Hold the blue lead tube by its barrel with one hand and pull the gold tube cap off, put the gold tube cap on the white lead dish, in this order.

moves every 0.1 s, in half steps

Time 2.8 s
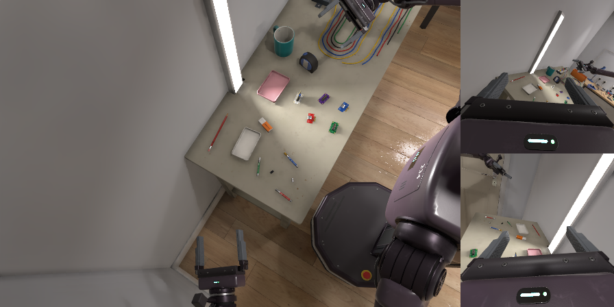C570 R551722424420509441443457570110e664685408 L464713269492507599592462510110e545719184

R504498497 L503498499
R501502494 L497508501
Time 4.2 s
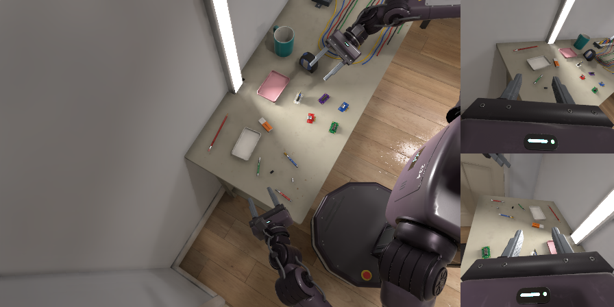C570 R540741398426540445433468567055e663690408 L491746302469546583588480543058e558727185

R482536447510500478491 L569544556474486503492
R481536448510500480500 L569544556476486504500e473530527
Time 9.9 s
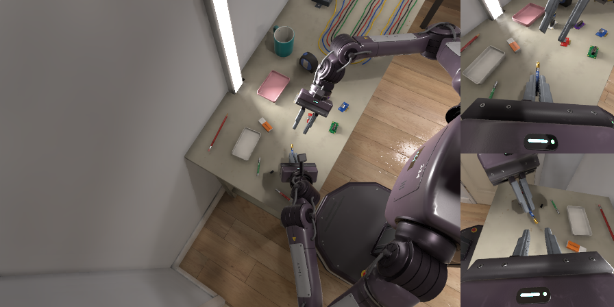C570 R524762357455563437412480543028e629723407 L518771339492564576599513499006e522731209

R495504478502492501500 L500480500498534508500
R496504480500494500500 L498478499498534508500
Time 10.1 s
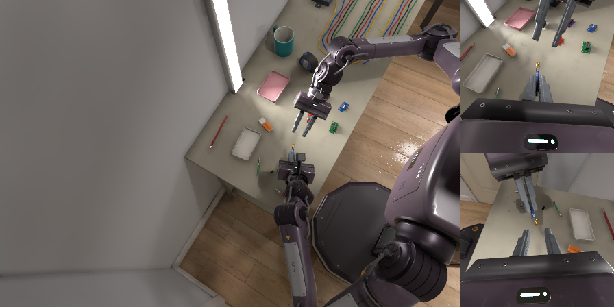C570 R523763354457563435410479539028e627724407 L518768339502565576597517483006e520729210

R494504484500496500500 L498476499499532506500
R495502487500496500500 L497478501499528506500
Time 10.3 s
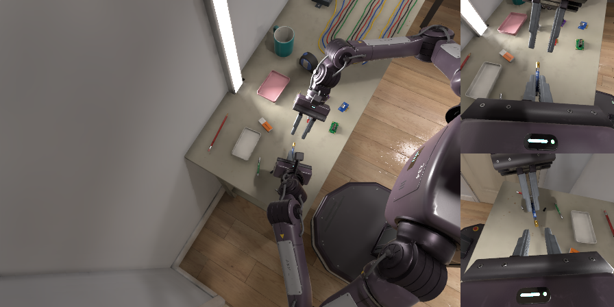C570 R522764353458563435410479537028e625724406 L517766339509565576594519472006e517727211

R498500490 L497480501500524504500
R499500493 L500486500499514502500
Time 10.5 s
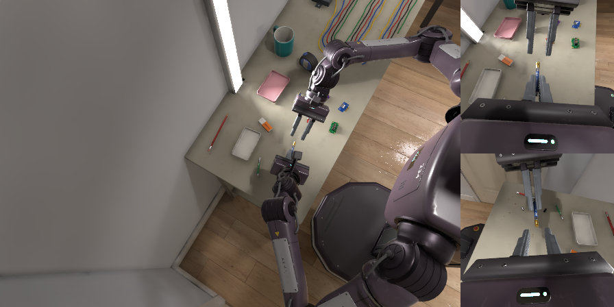C570 R522764352459563434409479537028e624725406 L517764339514565574591521464006e515726213

hold
hold
hold
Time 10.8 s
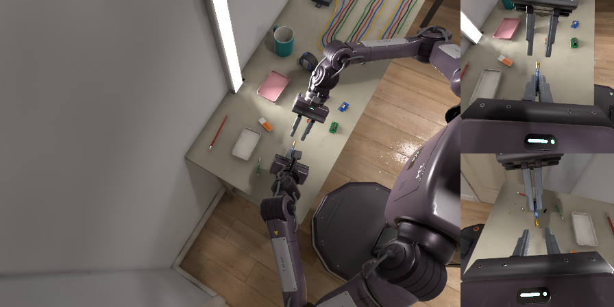C570 R522764352459563434409479537028e624725406 L517764339515565574591520464006e514726213

R503498499
hold
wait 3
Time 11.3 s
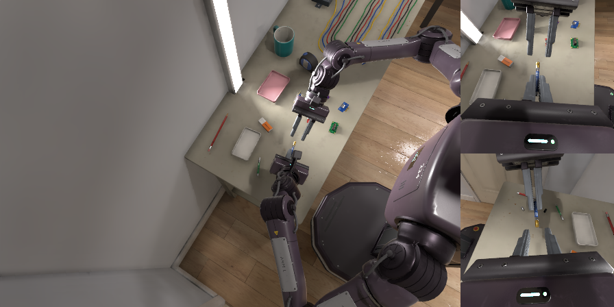C570 R522764352459563434409479537028e624725406 L517764339515565574591520464006e514726213

R499498488
R493498477500498500500
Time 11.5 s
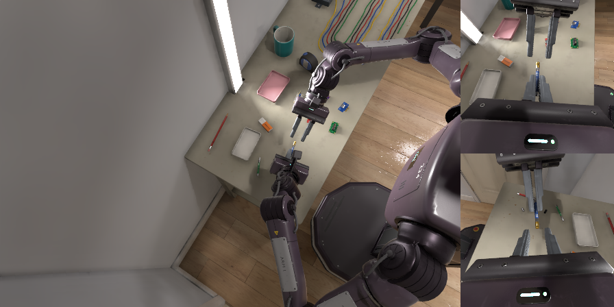C570 R521764350459563434409479537028e624725406 L517764339515565574591520464006e514726213

R491498473
R492500476
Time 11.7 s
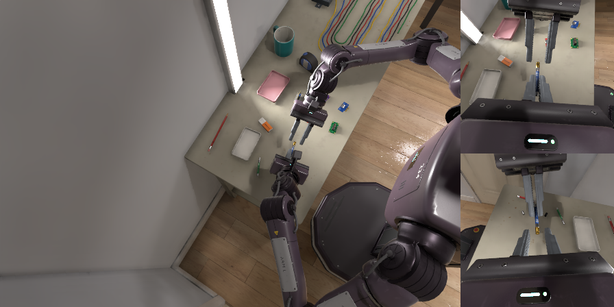C570 R520764347459563434409479536028e622726405 L517764339515565574591520464006e514726213

R494500479
R498498486
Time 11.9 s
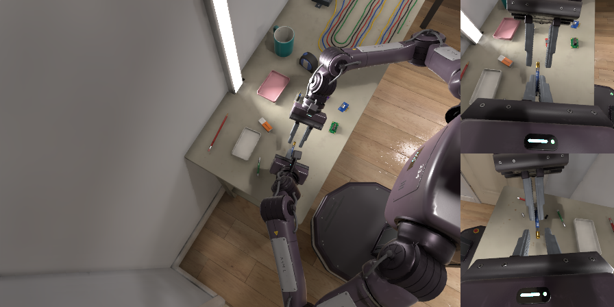C570 R519764345460563434409479536028e620727404 L517764339515565574591520464006e514726213

R499498493
hold
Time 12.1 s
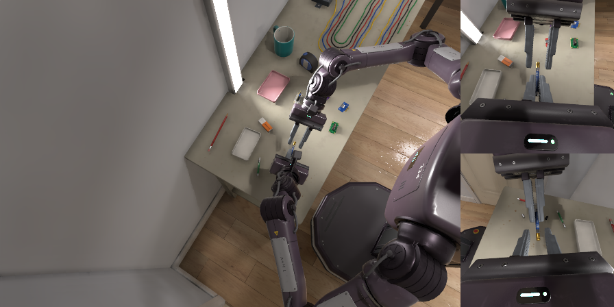C570 R519764345460563434409479536028e620727404 L517764339515565574591520464006e514726213

hold
R503498499500500500472
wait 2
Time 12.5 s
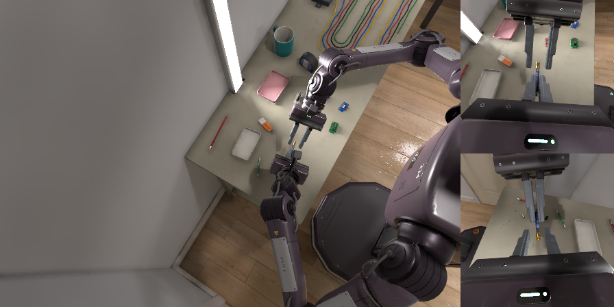C570 R519764345460563434409480536028e620727404 L517764339515565574591520464006e514726213

hold
hold
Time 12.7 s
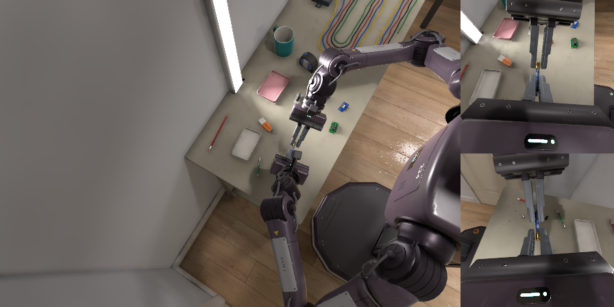C570 R519764345459563434409479536008e620727404 L517764339515565574591520464006e514726213

hold
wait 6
R505500503
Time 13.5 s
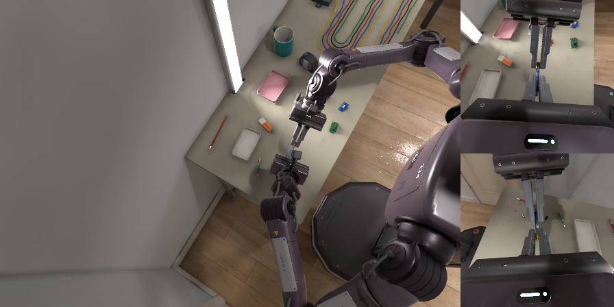C570 R519764345459563434409479536007e620727404 L517764339515565574591520463006e514726213

R506500505
R506500510
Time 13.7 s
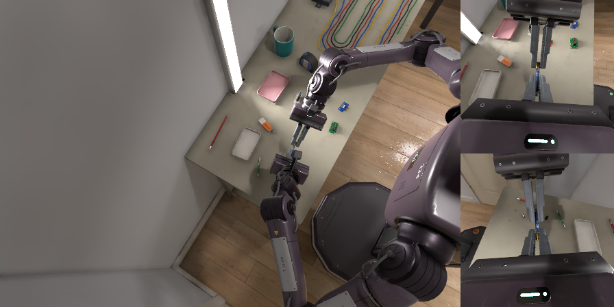C570 R520764345459563434409479536007e620727404 L517764339515565574591520463006e514726214

R509500513
R511500519
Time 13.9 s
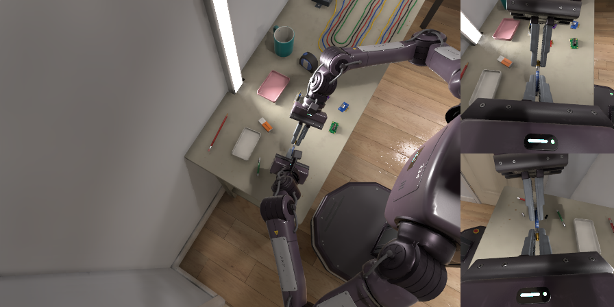C570 R520764346459563434409479536007e621726405 L517764339515565574591520463006e514726214

R513498520
R511498519
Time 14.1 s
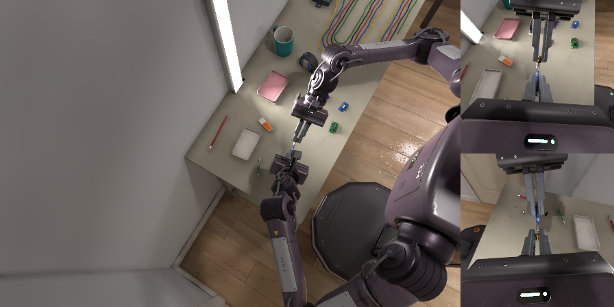C570 R521764349459563434409480536007e623725405 L517764339515565574591520464006e514726213

R509498518
R505500512
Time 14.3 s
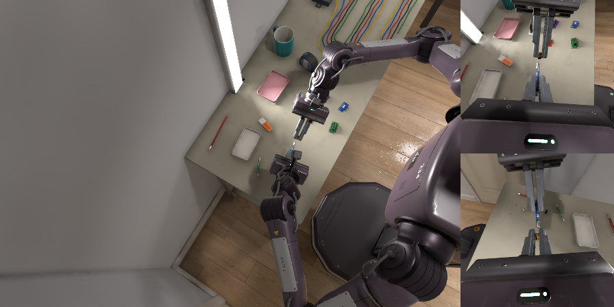C570 R522764350460563434409479536007e624725406 L517764339515565574591521464006e514726213

hold
hold
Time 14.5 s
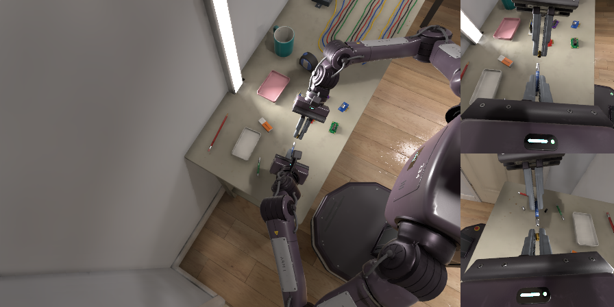C570 R522764352460563434409480536007e624725406 L517764339515565574591520464006e514726213

hold
hold
R487498500498504499500 L505506498501488498500
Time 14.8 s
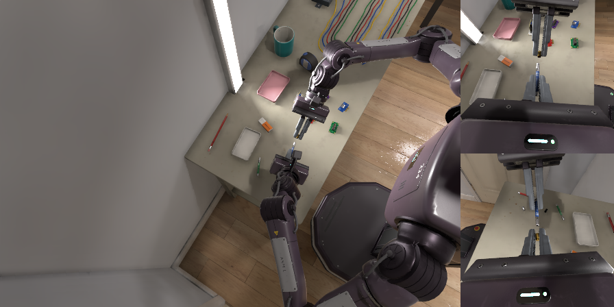C570 R522764352460563434409480536007e624725406 L517764339515565574591520464006e514726213

R470496503498510499500 L509512495502476496500
R454496504497518496500 L509514495501470494500
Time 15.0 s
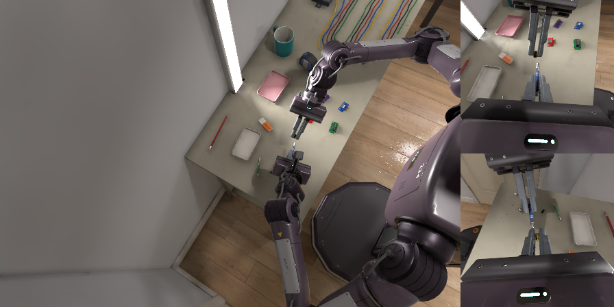C570 R520764352458563434410480538007e622725405 L517765339511565575593519470006e516727211

R442498505495524496500 L506514496501466494500
R438500508495528496500 L503516499501464494500e527522491
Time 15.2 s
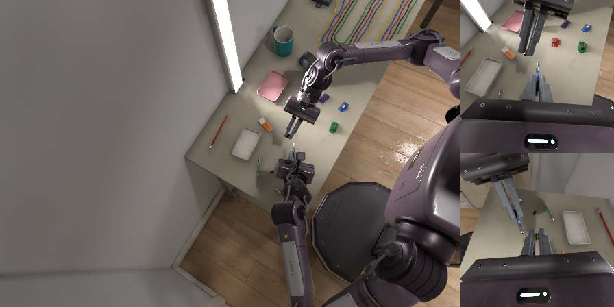C570 R514764352454563437413482545007e618726404 L518766338503565576597517481006e519728210

R440502509495532493500 L503514499502464492500e529524494
R440504509495534493500 L503512499502466492500e527524495
